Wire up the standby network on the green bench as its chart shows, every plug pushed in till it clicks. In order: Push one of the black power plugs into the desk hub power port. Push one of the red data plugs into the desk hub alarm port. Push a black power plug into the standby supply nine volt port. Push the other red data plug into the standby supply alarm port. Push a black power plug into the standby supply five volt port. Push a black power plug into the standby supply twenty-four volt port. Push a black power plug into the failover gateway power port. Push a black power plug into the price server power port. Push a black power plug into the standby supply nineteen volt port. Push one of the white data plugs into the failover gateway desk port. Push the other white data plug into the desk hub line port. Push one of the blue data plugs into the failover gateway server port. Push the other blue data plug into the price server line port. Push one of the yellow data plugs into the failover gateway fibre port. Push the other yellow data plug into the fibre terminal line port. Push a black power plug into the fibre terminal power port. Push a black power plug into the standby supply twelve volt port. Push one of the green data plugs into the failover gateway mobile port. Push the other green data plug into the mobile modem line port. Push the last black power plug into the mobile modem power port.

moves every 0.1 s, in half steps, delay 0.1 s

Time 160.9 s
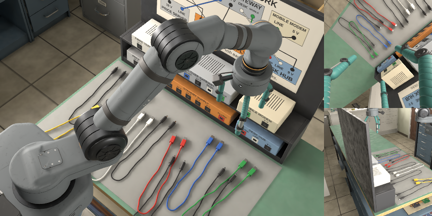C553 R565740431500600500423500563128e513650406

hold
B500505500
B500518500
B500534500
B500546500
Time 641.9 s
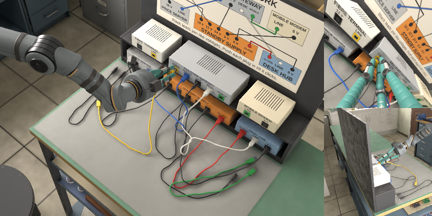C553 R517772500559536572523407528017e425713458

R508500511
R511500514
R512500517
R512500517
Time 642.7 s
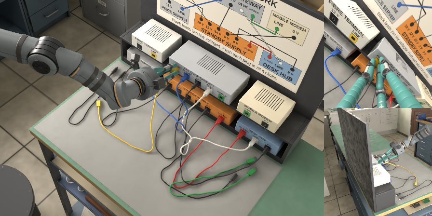C553 R518772502559537572524407529017e426715459

hold
hold
R508500510
R502500505
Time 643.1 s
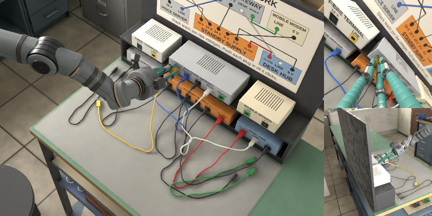C553 R518772502559537572524407529017e426715459

R497500501
R496500498
hold
hold
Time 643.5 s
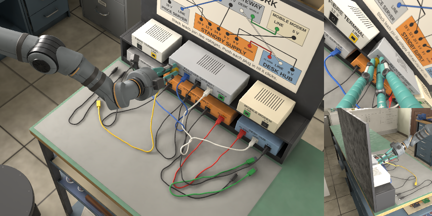C553 R518772502560536572522407528017e425714459

hold
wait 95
R497500496500500500512
hold
hold
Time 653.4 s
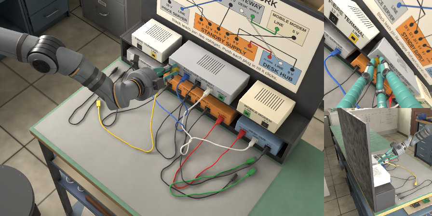C553 R518772502560536572522407528018e425714459

hold
R495498496
R482490481
R470480464
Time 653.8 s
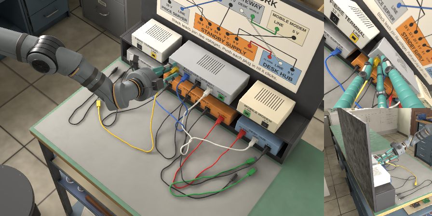C553 R517772500559536572523407528029e425711458

R459472450
R456472448
R463478456
R474484470
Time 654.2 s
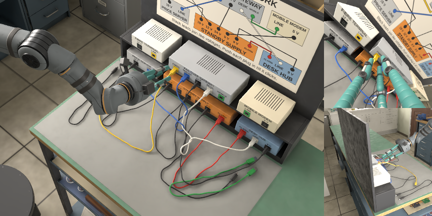C553 R510767491560536571522407528029e422704454

hold
R497498496
hold
hold
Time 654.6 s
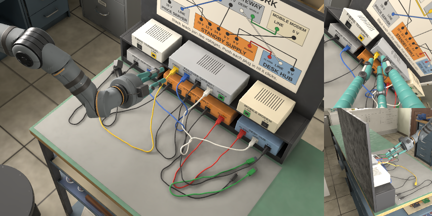C553 R507765488560536572522407528029e420701452

B500497500
B500487500
B500472500
B500458500
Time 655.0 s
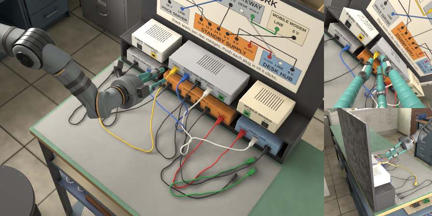C553 R508764486560536572522407528029e425701449

B500453500
B500457500
B500469500
hold
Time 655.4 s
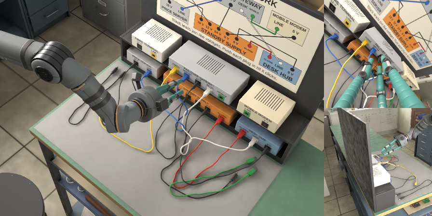C553 R525766473559536572523407528029e439701437

hold
hold
hold
hold
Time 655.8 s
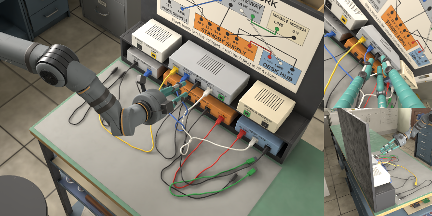C553 R524765473559536572522407528029e439701437

hold
hold
hold
hold
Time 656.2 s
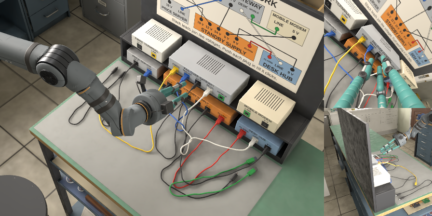C553 R525765473559536572522407528029e439701437

hold
R478508499500492500500
R452516500500484500500
R428524498500480500500
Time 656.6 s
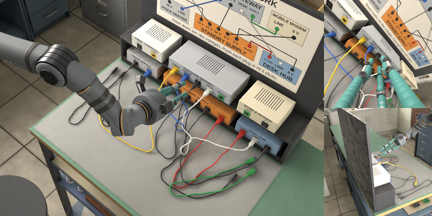C553 R522766473557536574521407529029e438701435

R416528501502474501500
R408532503502470501500
R406532503502470501500
R404532502502470501500
